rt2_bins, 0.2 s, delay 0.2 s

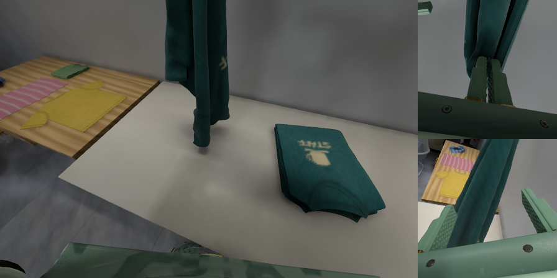R 507 -46 654, 41 87 -27, 82 -22 52, 85. L 551 81 751, 74 -52 -43, 58 82 0, 5. Base. Camera 166 6 487, 62 5 -78, 8 -100 0

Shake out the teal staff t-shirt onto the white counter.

0 134 135 137 146 149 128 58 128 128 128 128 128 128 255 128 128 128
